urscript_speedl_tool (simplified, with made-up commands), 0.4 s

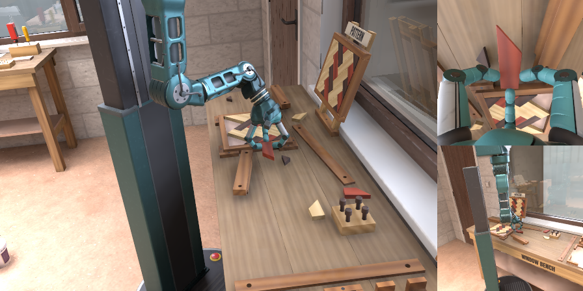R 94 630 1114, 0 100 0, -85 0 52, 35, tips 0 -28 136, 23 13 136, -20 12 136. Base. Camera 1479, -5 48 88, 100 10 0

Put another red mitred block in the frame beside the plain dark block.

speedl(in_tool([-0.133, 0.170, -0.083, -0.04, -0.05, 0.58]), a=5)
rq_move(220)
set_thumb([0.000, 0.002, -0.002])
set_index([0.000, 0.000, 0.000])
set_middle([0.000, 0.000, 0.000])
set_base([0.000, 0.000, 0.000])
